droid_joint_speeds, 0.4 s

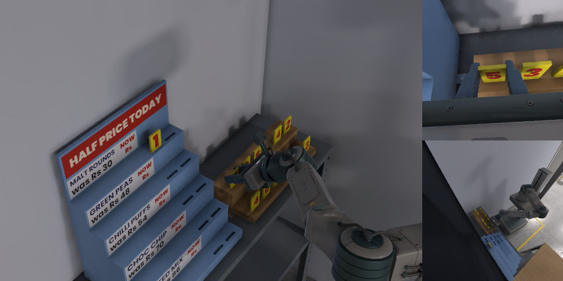R joints -70 80 -79 113 -42 -49 -75, 678 167 103, 79 10 -61, 13 -99 0, 35. Torso joints 533. Camera 2 970 1121, 52 -55 -65, -72 -69 0

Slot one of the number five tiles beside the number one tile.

[0.00, -0.04, -0.02, 0.00, -0.04, 0.00, 0.01, 1.00, 0.000]
